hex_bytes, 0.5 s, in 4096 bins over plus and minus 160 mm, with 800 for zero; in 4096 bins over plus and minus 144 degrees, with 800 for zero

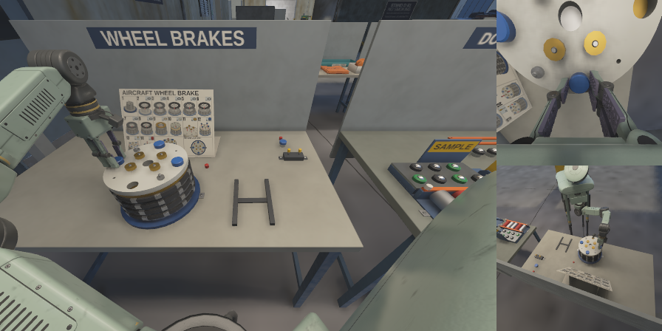R -409 331 433, 0 100 0, -15 0 -99, 34. Base. Head -34 40. Camera 510, 0 64 77, 100 0 0

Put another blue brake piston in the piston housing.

8038027C28018008009F4800800800800800
